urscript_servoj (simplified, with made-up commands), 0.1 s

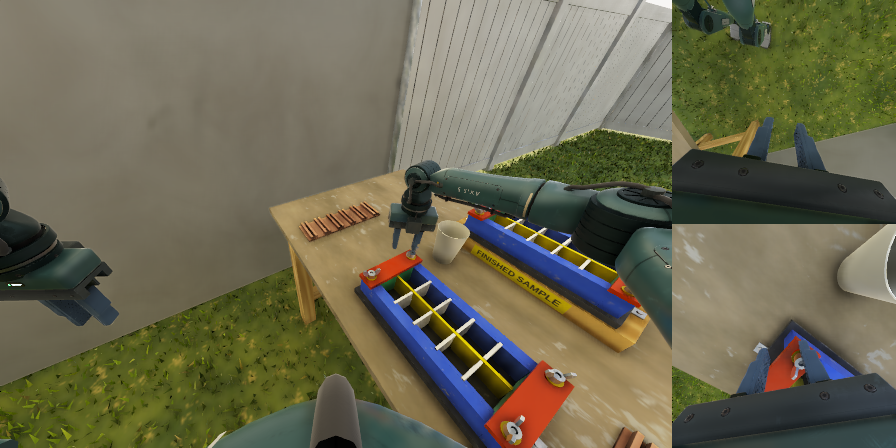R joints 89 29 -100 68 -87 80 -132, 574 -192 103, 0 1 -100, -16 -99 -1, 41. L joints 122 92 -109 130 -82 101 -140, 299 369 214, -1 0 -100, -2 100 0, 30. Torso joints 457. Base. Head 0 38. Camera 115 1 534, 79 0 -62, 0 -100 0
right: servoj([1.5529, 0.5074, -1.7401, 1.1842, -1.5140, 1.3951, -2.3125])
right: rq_move(159)
left: servoj([2.1252, 1.6073, -1.9072, 2.2774, -1.4369, 1.7570, -2.4358])
left: rq_move(185)
set_torso([0.457])
set_base([0.000, 0.000, 0.0000])
set_head([-0.0001, 0.6629])

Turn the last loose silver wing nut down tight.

right: servoj([1.5572, 0.5623, -1.7435, 1.2816, -1.5308, 1.3930, -2.4614])
right: rq_move(158)
left: servoj([2.1256, 1.6080, -1.9066, 2.2788, -1.4364, 1.7579, -2.4352])
set_base([0.000, 0.000, -0.0002])
